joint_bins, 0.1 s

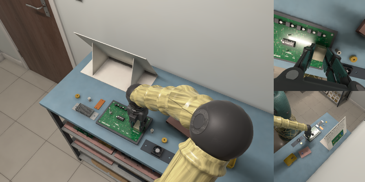R joints 146 23 24 118 -46 -47 62, 645 -172 50, -1 -1 -100, -30 -95 1, 33. Torso joints 523. Base. Camera 129 -306 997, 59 15 -79, 22 -98 -3

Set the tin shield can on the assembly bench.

129 128 128 128 128 127 128 0 128 128 128 128
